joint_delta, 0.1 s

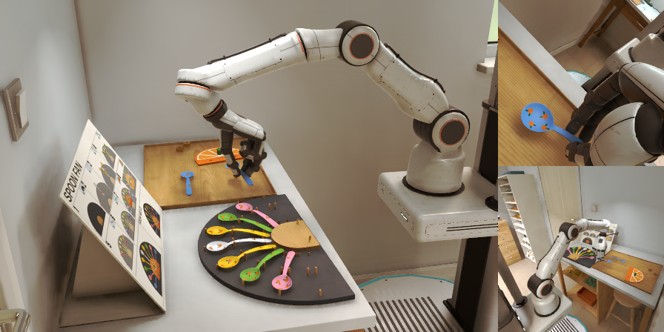R joints -4 42 65 -63 139 111, 612 -24 70, 1 0 -100, -94 -33 -1, 7, tips 21 52 176, 34 80 178, 9 81 178, -14 59 80, -31 59 73. Torso joints 387. Base. Camera 732 1252 627, -10 -91 -39, -99 12 -2

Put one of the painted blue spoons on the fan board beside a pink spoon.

R463476537498459479493t501510496i499495499m499495498r500502499l501500500 B500500500
